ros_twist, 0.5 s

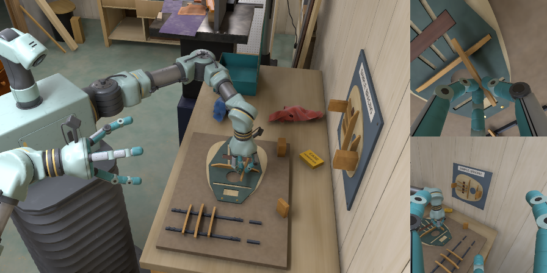R 408 69 460, 46 88 -7, 82 -46 -33, 142, tips 0 -82 147, 71 41 147, -71 41 147. L 385 507 77, 6 2 -100, 88 48 6, 3, tips 0 14 147, 6 -5 146, -6 -5 146. Base. Camera 962 -255 1033, -54 54 -65, 71 71 0

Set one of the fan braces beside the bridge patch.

right_twist: {linear: {x: 0.000, y: 0.000, z: 0.000}, angular: {x: 0.00, y: 0.00, z: 0.00}}
right_gripper: {position: 0.142}
right_thumb: {thumb_x: 0.000, thumb_y: 0.000, thumb_z: 0.000}
right_index: {index_x: 0.000, index_y: 0.000, index_z: 0.000}
right_middle: {middle_x: 0.000, middle_y: 0.000, middle_z: 0.000}
left_twist: {linear: {x: -0.085, y: 0.121, z: -0.023}, angular: {x: 0.02, y: -0.03, z: -0.04}}
left_gripper: {position: 0.000}
left_thumb: {thumb_x: 0.000, thumb_y: 0.000, thumb_z: 0.000}
left_index: {index_x: 0.000, index_y: 0.000, index_z: 0.000}
left_middle: {middle_x: 0.000, middle_y: 0.000, middle_z: 0.000}
cmd_vel: {linear: {x: 0.000, y: 0.000}, angular: {z: 0.000}}
